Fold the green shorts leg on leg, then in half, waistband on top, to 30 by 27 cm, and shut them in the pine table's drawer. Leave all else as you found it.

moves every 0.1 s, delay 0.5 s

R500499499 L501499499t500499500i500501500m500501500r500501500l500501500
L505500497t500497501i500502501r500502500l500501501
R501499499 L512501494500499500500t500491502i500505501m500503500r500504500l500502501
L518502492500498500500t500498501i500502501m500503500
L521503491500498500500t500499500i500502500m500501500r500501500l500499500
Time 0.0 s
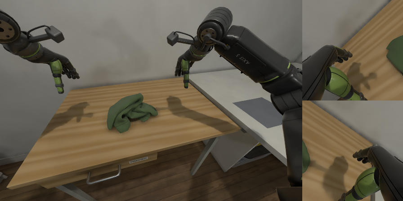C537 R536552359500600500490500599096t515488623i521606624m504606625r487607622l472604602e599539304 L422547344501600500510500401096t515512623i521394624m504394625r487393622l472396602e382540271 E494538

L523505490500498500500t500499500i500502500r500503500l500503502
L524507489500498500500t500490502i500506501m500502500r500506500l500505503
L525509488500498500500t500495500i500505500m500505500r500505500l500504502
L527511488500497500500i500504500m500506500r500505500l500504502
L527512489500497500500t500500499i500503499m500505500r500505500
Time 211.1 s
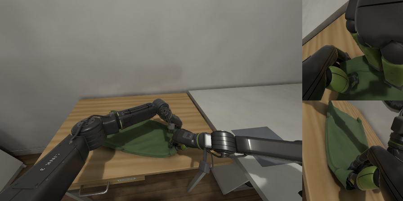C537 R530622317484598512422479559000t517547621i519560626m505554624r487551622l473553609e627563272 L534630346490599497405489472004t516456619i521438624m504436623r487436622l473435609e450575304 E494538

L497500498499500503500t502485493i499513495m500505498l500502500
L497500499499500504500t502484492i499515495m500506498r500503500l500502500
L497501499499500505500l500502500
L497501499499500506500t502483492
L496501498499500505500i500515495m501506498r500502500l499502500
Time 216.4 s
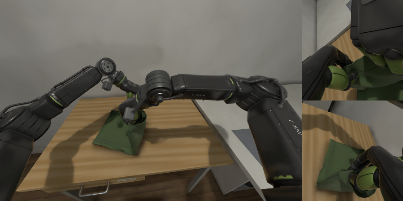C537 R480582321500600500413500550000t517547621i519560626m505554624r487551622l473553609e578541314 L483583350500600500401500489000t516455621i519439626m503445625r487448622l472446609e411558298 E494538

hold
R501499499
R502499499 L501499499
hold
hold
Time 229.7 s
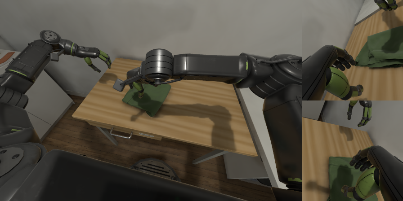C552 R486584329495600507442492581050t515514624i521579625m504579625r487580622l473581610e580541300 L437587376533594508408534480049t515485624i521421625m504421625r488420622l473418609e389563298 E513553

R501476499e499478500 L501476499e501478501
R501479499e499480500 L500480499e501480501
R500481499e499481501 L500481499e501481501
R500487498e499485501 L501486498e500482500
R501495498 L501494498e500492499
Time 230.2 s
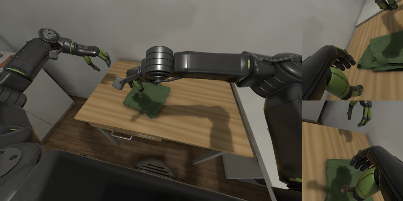C552 R486582329495600507442491581050t515514624i521579625m504579625r487580622l473581610e580540300 L437585376533594508408534480049t515485624i521421625m504421625r488420622l473418609e389561298 E513553

hold
hold
hold
hold
B500499502
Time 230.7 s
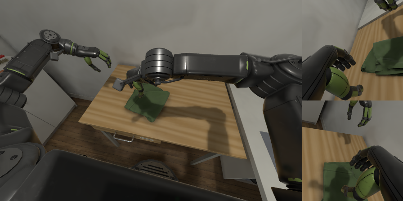C552 R486584329495600507442492581050t515514624i521579625m504579625r487580622l473581610e580541300 L437587376533594508408534480049t515485624i521421625m504421625r488420622l473418609e389562297 E513553

B498497509
B496493520
B493489532
L501497497500500500500 B491486544
B490482554
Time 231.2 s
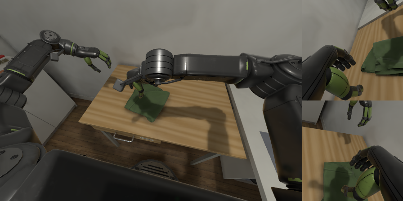C552 R486584329495600507442492581050t515514624i521579625m504579625r487580622l473581610e580541300 L437586376533594508408534480049t515485624i521421625m504421625r488420622l473418609e389562297 E513553

B488479563
B487477570
R501499499 B486475574
B486474577
B486473579
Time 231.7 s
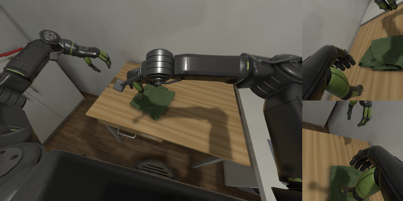C553 R486584329495600507442492581050t515514624i521579625m504579625r487580622l473581610e581541300 L437586375533594507408534480049t515485624i521421625m504421625r488420622l473418609e389561297 E513553

B486474578
B486475575
B487477569
B488479563
B490482554
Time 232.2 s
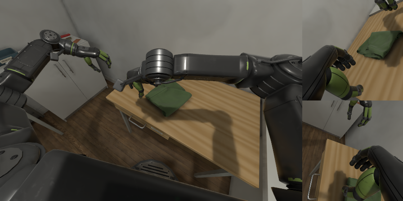C552 R486584329495600507442492581050t515514624i521579625m504579625r487580622l473581610e581541300 L437586376533594507408534480049t515485624i521421625m504421625r488420622l473418609e389562298 E513553

B492485545
B494489533
B496493522
B498497509
hold
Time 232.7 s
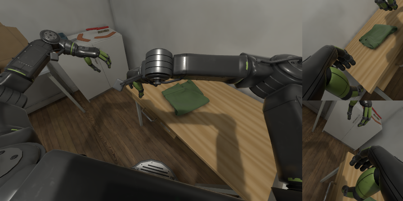C552 R486584329495600507442492581050t515514624i521579625m504579625r487580622l473581610e580541300 L437586376533594508408534480049t515485624i521421625m504421625r488420622l473418609e389562298 E513553

hold
hold
hold
hold
R501499498
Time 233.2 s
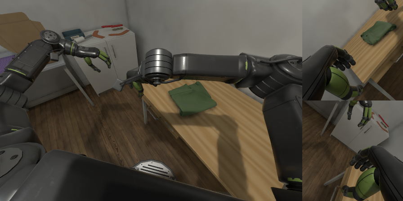C552 R486584329495600507442492581050t515514624i521579625m504579625r487580622l473581610e580541300 L437586376533594507408534480049t515485624i521421625m504421625r488420622l473418609e389562298 E513553

R500500497498500501500
R499502495495501503500
R498503493492502505500e501503500
R498503491490503507500e504502499
R497502489488503508500e504503499
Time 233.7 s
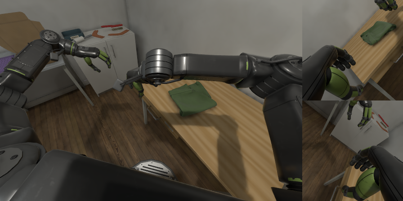C552 R486584329495600507442491581050t515514624i521579625m504579625r487580622l473581610e580541300 L437586376533594507408534480049t515485624i521421625m504421625r488420622l473418609e389562298 E513553

R495502486485504510500e504504499
R494501485482505512500e504507499
R494499484479507514500e507508498
R493496485476508516500e509509497
R492492485474509517500e509509497
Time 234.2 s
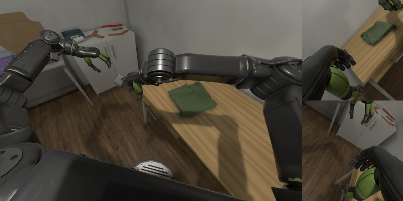C552 R484586325485599492446499584050t515514624i521579625m504579625r487580622l473581610e582543299 L437586376533594507408534480049t515485624i521421625m504421625r488420622l473418609e389562298 E513553

R492488487472511518500e508511498
R492482490470513519500e510509497
R493480494468514521500e510511496 Le501502501
R495474500466516522500e510514495
R498469508464517523500e512512494
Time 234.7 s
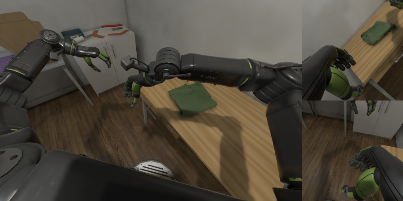C553 R479584316458580458455521587050t515514624i521579625m504579625r487580622l473581610e586546298 L437586376533594507408534480049t515485624i521421625m504421625r488420622l473418609e389561298 E513553

R502468516461519523500e511511494
R507469525459521524500e512513493
R513469533459522525500e512515492
R520474542458523525500e513514491
R528479550456524525500e512513491
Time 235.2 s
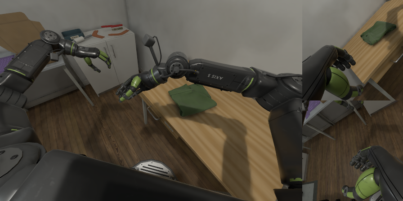C552 R474570314421524443463556574050t515514624i521579625m504579625r487580622l473581610e592553295 L437587376533594507408534480049t515485624i521421625m504421625r488420622l473418609e389562297 E513553

R536488555455524525500e512515490
R544497558455525526500e512516489
R551508558454526526500e513514488
R558520556454527526500e512513488
R562532551454527526500
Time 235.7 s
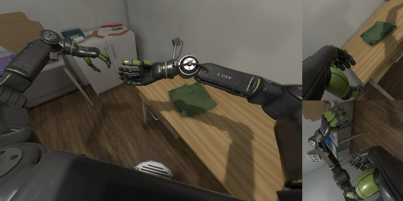C552 R481553337412454491454582534050t515514624i521579625m504579625r487580622l473581610e599558291 L437586376533594507408534480049t515485624i521421625m504421625r488420622l473418609e389562298 E513553

R566541543455527526500
R571545534456527527500e514510485
R578543524457527530500
R583539513459527533500
R582534503462528535500
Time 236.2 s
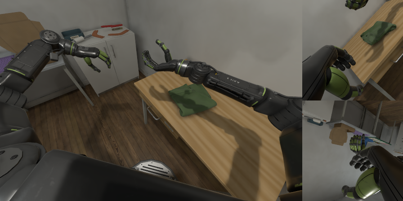C552 R511560371455449574424565498050t515514624i521579625m504579625r487580622l473581610e606566284 L437586376533594507408534480049t515485624i521421625m504421625r488420622l473418609e388562297 E513553

R576533493464528535500
R568531485467526534500e518501475
R560528479470525533500
R552525475472524532500
R545521473474523531500
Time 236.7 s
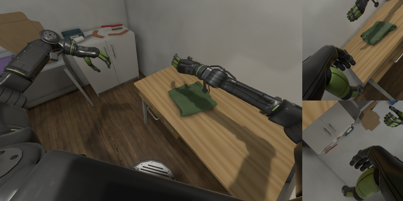C553 R555585383514514598402513512050t515514624i521579625m504579625r487580622l473581610e616568273 L437586376533594507408534480049t515485624i521421625m504421625r488420622l473418609e388561297 E513553

R538517472477522529500
R531513471479520527500
R525509472481518524500
R521506474483516522500
R517503476486514520500
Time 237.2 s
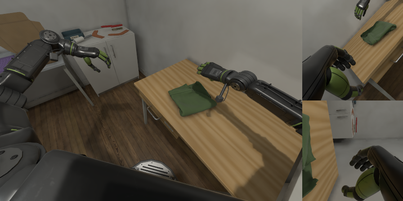C552 R584602373525571566419478555050t515514624i521579625m504579625r487580622l473581610e624568262 L437586376533594507408534480049t515485624i521421625m504421625r488420622l473418609e388562298 E513553

R514501479488512518500
R510500482489510515500
R508499485491508512500
R506498487493507510500
R504498490495505507500
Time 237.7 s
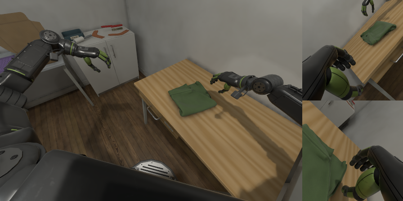C552 R598609356499596527460475588050t515514624i521579625m504579625r487580622l473581610e630566249 L437586376533594507408534480049t515485624i521421625m504421625r488420622l473418609e388562298 E513553

R502498494497503504500
R501498497499501502500
hold
hold
R500499499500500500500
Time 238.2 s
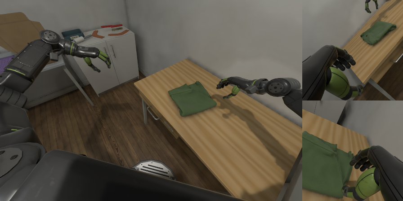C552 R601609348481597514478482596050t515514624i521579625m504579625r487580622l473581610e632564244 L437586376533594507408534480049t515485624i521421625m504421625r488420622l473418609e388562298 E513553

hold
hold
hold
R499499499
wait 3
L503505494501499498500
L506511488501498496500r500501500
L507515484502497496500
L508517483502497495500i500501500l500501500
L510519482502497494500
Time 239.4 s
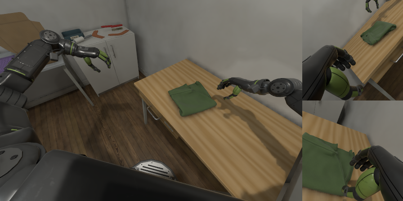C552 R601609347479597513480483596050t515514624i521579625m504579625r487580622l473581610e632564244 L437586376533594507408534480049t515485624i521421625m504421625r488420622l473418609e388562298 E513553

L512521482502496493500t500498500
L513523481503495493500t500499500m500501500
L514524480503495493500m500500501r500501500
L516525479503496492500m500501500
L517527478503496491500t500499500l500501500
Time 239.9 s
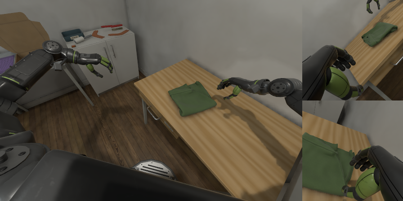C552 R601609347479597513480483596050t515514624i521579625m504579625r487580622l473581610e632564244 L440594370540591511412541477049t515485624i521421625m504421625r488421622l473419609e382563288 E513553

L518527479503495491500i500501500m500501500
L519527480503495492500i500501500r500501500e499519486
L520527480503495492500t500495500i500502500m500501500e503534482
L519529479503495491500t501500500i501500500r500501500l500501500e506542477
L519529479504495491500t501500500i500501500m500501500e511547474
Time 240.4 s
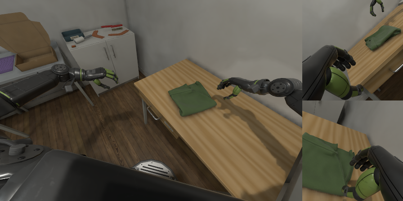C552 R601609347479597513480483596050t515514624i521579625m504579625r487580622l473581610e632564244 L448607360550584519421554472047t515484624i521422625m504422625r488422622l473419609e377564278 E513553

L521529480504496492500t500501500i500501500m500501500r500501500e516550472
L523528482504496493500m500501500e523552472
L525528484504496493500r500501500l499501500e529551472
L526527486504496493500m500501500e535549472
L526526488504496494500t500499500r500501500l500501500e540546473
